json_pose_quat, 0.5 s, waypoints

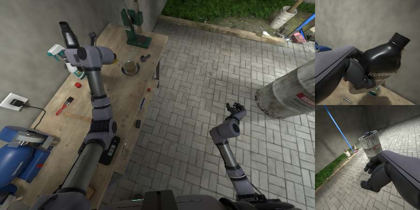R 423 -488 1006, 85 -11 -52, -14 -99 0, 30, tips 15 24 124, 22 69 125, 5 69 125, -13 70 122, -33 71 110. L 702 394 1205, 69 48 -54, 39 -88 -28, 50, tips 14 -13 125, 23 -77 126, 5 -78 125, -14 -78 122, -33 -72 110. Base. Camera 216 -4 1620, 36 -3 -93, -7 -100 0
{"right": {"position": [0.423, -0.488, 1.006], "rotation": [0.032, 0.869, -0.060, 0.490], "gripper": 0.030, "thumb": [0.015, 0.024, 0.124], "index": [0.022, 0.069, 0.125], "middle": [0.005, 0.069, 0.125], "ring": [-0.013, 0.070, 0.122], "little": [-0.033, 0.071, 0.110]}, "left": {"position": [0.702, 0.394, 1.205], "rotation": [0.219, -0.869, -0.119, -0.428], "gripper": 0.050, "thumb": [0.014, -0.013, 0.125], "index": [0.023, -0.077, 0.126], "middle": [0.005, -0.078, 0.125], "ring": [-0.014, -0.078, 0.122], "little": [-0.033, -0.072, 0.110]}, "base": [0.000, 0.000, 0.000]}

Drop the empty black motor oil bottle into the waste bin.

{"right": {"position": [0.423, -0.487, 1.006], "rotation": [0.033, 0.869, -0.060, 0.490], "thumb": [0.015, 0.023, 0.124], "ring": [-0.013, 0.069, 0.122]}, "left": {"position": [0.627, 0.506, 1.283], "rotation": [0.226, -0.788, -0.361, -0.445], "gripper": 0.035, "thumb": [0.017, -0.042, 0.119], "index": [0.022, -0.062, 0.123], "middle": [0.005, -0.069, 0.123], "ring": [-0.014, -0.074, 0.121]}}
